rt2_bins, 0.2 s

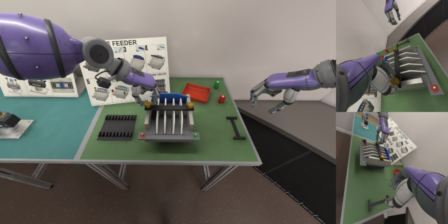R 442 -312 196, 0 0 -100, 66 75 0, 35, tips 15 21 125, 24 72 125, 6 72 125, -10 40 66. L 500 76 158, 0 1 -100, -34 94 0, 29, tips 15 -25 125, 24 -69 126, 7 -69 125, -10 -40 65. Base. Head 0 50. Camera 159 0 502, 64 0 -76, 0 -100 0

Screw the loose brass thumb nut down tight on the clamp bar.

0 128 128 128 128 128 128 159 128 128 128 128 128 128 128 128 128 128 128 128 128 128 128 129 128 176 178 128 128 128 128 128 128 128 128 128 128 128 128 128 128 128 128 128
